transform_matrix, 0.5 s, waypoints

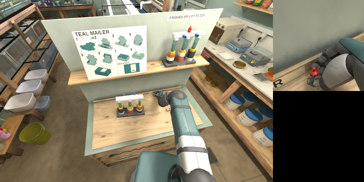R 762 166 913, 40 57 -72, 86 -50 9, 15, tips 15 30 125, 21 61 126, 4 59 126. Base. Head 14 49. Camera 15 191 1808, 63 15 -76, 23 -97 0
matrix: 0.309 0.862 0.403 0.762 0.652 -0.500 0.570 0.166 0.693 0.086 -0.716 0.913; gripper: 0.015; thumb: 0.015 0.030 0.125; index: 0.021 0.061 0.126; middle: 0.004 0.059 0.126
base: 0.000 0.000 0.000
head: 0.236 0.864

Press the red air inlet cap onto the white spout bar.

matrix: 0.309 0.861 0.403 0.760 0.652 -0.500 0.570 0.168 0.692 0.086 -0.717 0.933; gripper: 0.000; thumb: 0.016 0.045 0.121; index: 0.020 0.052 0.123; middle: 0.004 0.057 0.124
base: 0.000 0.000 -0.001
